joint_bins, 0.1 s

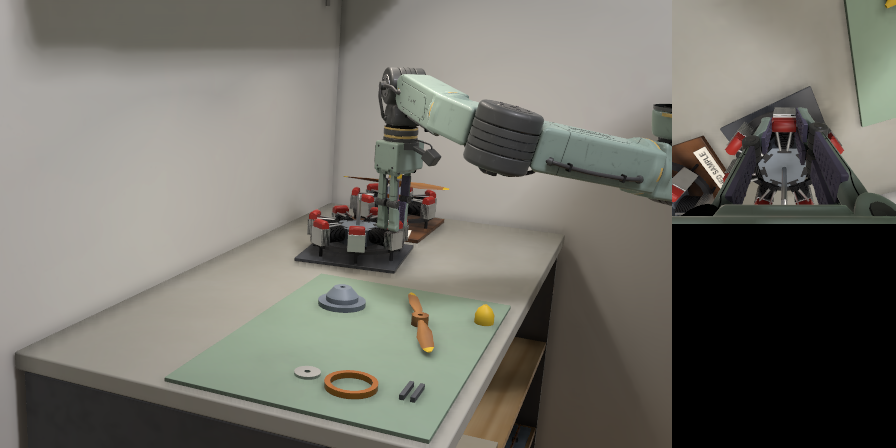R joints -51 99 82 104 79 95 145, 715 -18 93, 0 0 -100, 32 95 0, 29. Torso joints 618. Base. Camera 262 1408 442, 36 -90 -24, -92 -38 5

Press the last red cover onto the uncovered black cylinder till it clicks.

128 127 129 129 129 127 128 37 128 128 128 128
